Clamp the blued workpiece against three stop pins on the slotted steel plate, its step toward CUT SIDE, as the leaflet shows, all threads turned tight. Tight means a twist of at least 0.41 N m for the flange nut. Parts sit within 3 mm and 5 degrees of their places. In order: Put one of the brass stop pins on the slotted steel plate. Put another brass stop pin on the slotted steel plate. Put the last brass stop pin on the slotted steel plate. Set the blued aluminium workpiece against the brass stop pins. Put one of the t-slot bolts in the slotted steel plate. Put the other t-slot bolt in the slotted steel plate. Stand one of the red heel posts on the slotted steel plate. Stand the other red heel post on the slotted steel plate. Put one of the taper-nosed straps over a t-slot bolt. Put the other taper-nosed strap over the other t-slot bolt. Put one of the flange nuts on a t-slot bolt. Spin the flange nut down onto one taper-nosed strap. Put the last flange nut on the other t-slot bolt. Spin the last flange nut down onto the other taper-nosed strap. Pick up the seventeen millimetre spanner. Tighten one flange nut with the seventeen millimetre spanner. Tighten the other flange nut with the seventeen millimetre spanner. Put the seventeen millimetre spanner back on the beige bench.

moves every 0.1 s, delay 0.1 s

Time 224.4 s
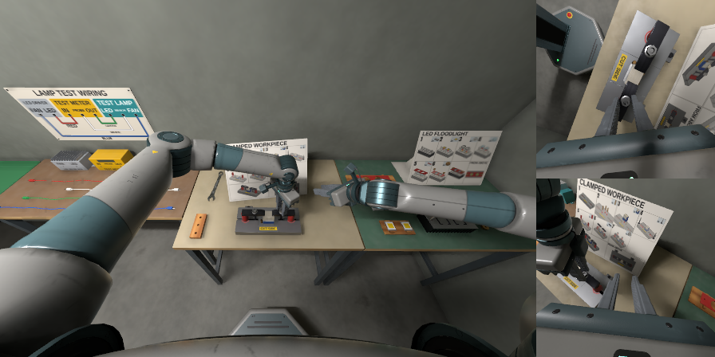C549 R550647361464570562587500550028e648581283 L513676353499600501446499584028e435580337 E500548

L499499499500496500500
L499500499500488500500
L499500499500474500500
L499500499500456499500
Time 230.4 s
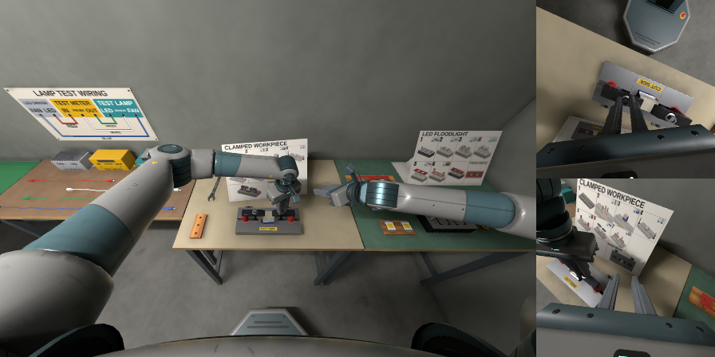C549 R550648361464570562587500550028e648581283 L514677353500600501409500458016e433588335 E500548

L498499499499570501500
L498499499499570501500
L498499499499571501500
L498498499499571501500
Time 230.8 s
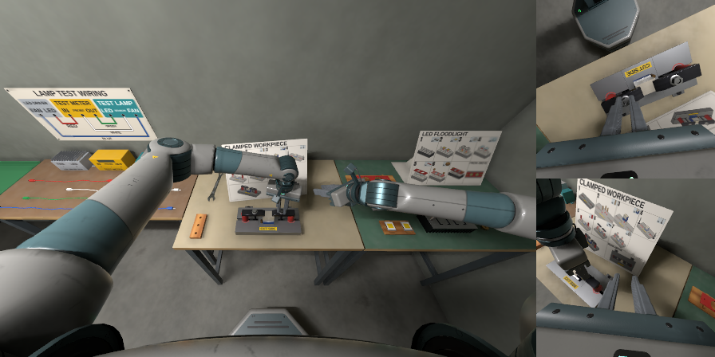C549 R550648361464570562587500550028e648581283 L514677353500600501407500536016e434584336 E500548

L498498499500559501500
L498498499500537501500
hold
hold
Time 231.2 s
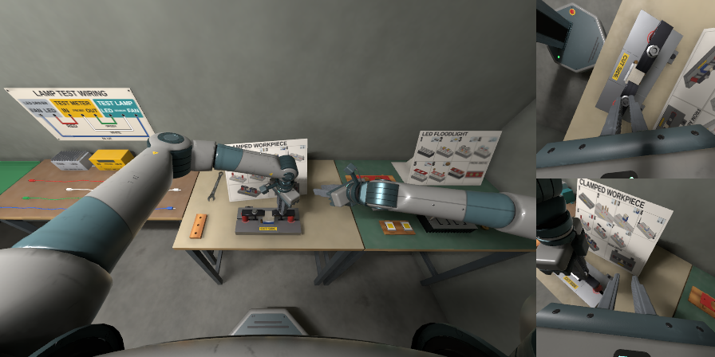C549 R550648361464570562587500550028e648581283 L513676353500600500444500583016e434581337 E500548

hold
L498499499500501501500
hold
hold
L498499498500500501512
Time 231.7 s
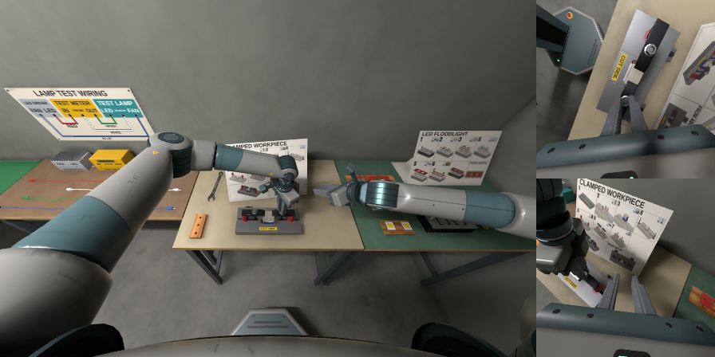C549 R550648361464570562587500550028e648581283 L513677353500600500447500585016e435580337 E500548

hold
L499498499
hold
L500499499501499500500
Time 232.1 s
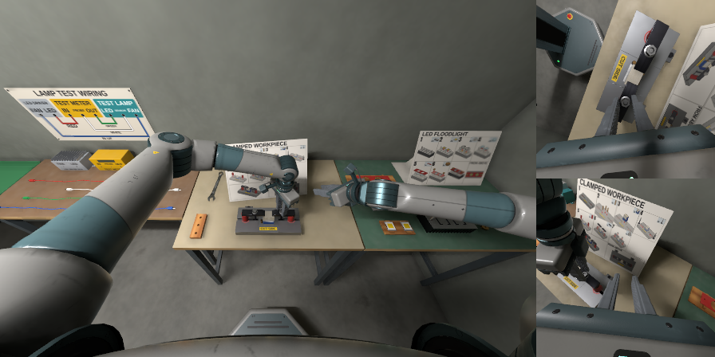C549 R550648361464570562587500550028e648581283 L513676353499600500447499584028e435580337 E500548

L500500499501492500500
L499500498501482500500
L499500498500465500500
L499500498500449499500
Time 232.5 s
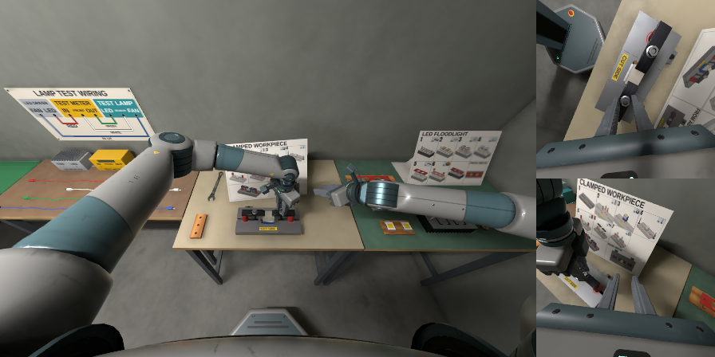C549 R550648361464570562587500550028e648581283 L513677353499600501440499580028e435580337 E500548

L499500499500438499500
L499499499501433499500
L498498499501432500500
L498499498501432500500
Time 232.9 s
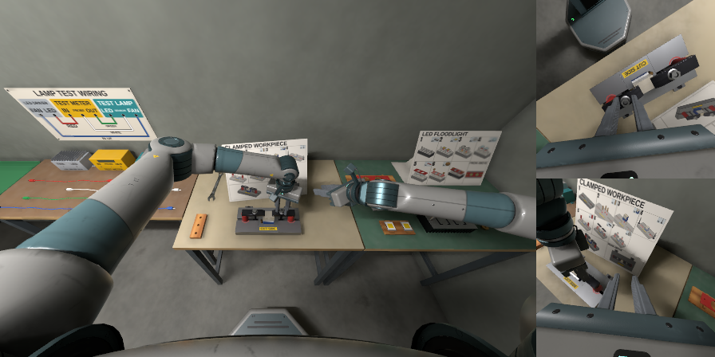C549 R550648361464570562587500550028e648581283 L513677353499600500404499530028e434584336 E500548

L499499499501431500500
L499499499501431499500
L499499499501431499500
L498500499501431499500
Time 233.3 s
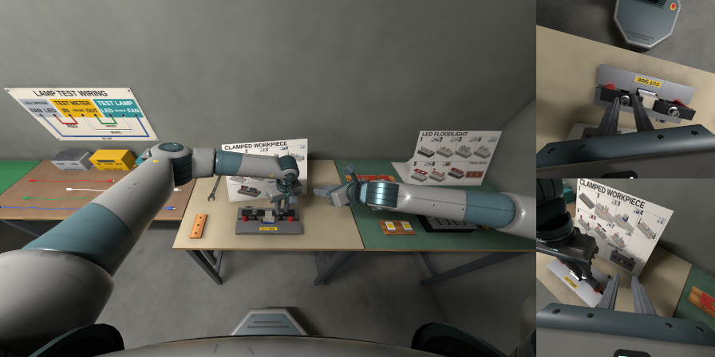C549 R550648361464570562587500550028e648581283 L513677353499600501411499454028e434588335 E500548

L499499499501431499500
L499500499501431500500
L500499499501432500500
L500499499501432500500e501520492
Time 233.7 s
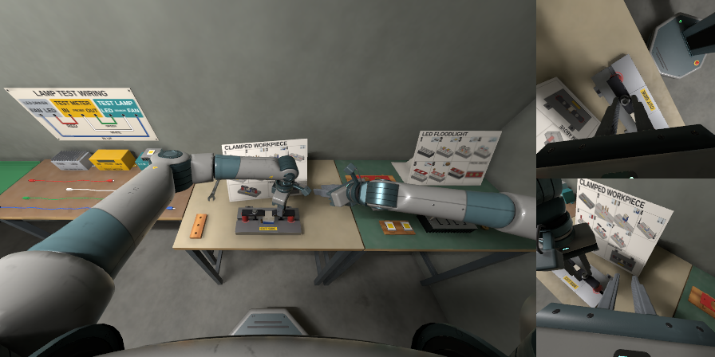C549 R550648361464570562587500550028e648581283 L513677353499600501470500405028e432592333 E500548

L499499499501432499500
L499499499501431499500
L498499499501431500500
L499499498501431500500
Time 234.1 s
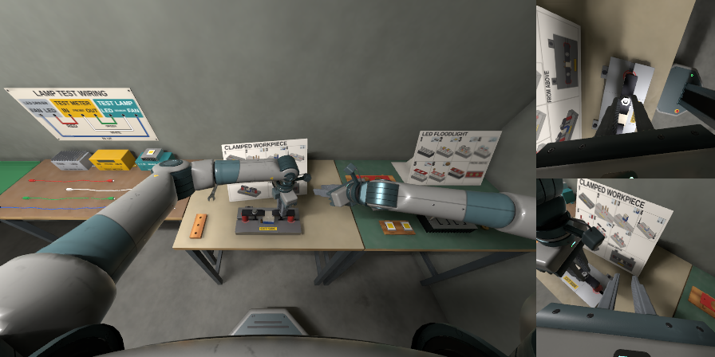C549 R550648361464570562587500550028e648581283 L513677353499600500546501411028e432599331 E500548

L499499499501431500500
L499499499501431500500
L499499499501432499500
L499499499501432500500
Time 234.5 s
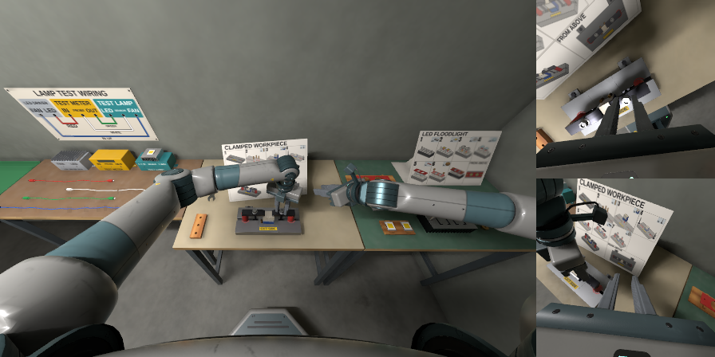C549 R550648361464570562587500550028e648581283 L513677353499600500595501470028e433605328 E500548

L499500498501432500500
L499499499501431500500
L499500499501431500500
L499499499501435500500
